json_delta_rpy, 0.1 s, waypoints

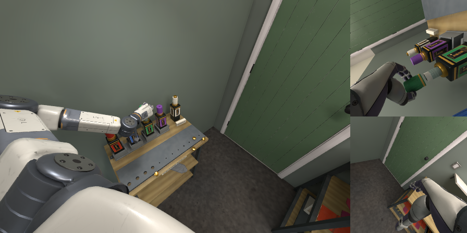R 427 -456 392, 0 0 -100, 100 0 0, 96, tips 15 -12 123, 21 106 124, 4 106 125, -13 107 122, -28 104 102. L 501 507 280, 53 80 -29, -83 56 3, 33, tips 16 -22 124, 24 -70 125, 6 -69 126, -10 -42 56, -22 -42 51. Base. Head 32 44. Camera 120 44 765, 61 38 -69, 53 -85 0

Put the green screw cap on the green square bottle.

{"left": {"position": {"x": 0.5, "y": 0.4, "z": -4.3}, "rotation": {"roll": -0.4, "pitch": 0.1, "yaw": -0.3}, "grip": 0.19, "thumb": {"thumb_x": 1.8, "thumb_y": -21.8, "thumb_z": -5.9}, "index": {"index_x": -1.0, "index_y": 9.5, "index_z": -2.5}, "middle": {"middle_x": -0.4, "middle_y": 11.6, "middle_z": -4.0}, "ring": {"ring_x": -0.2, "ring_y": -0.2, "ring_z": -0.2}, "little": {"little_x": 0.4, "little_y": 0.0, "little_z": -0.2}}, "base": {"forward": 0.0, "left": 0.1, "turn_left": 0.0}}
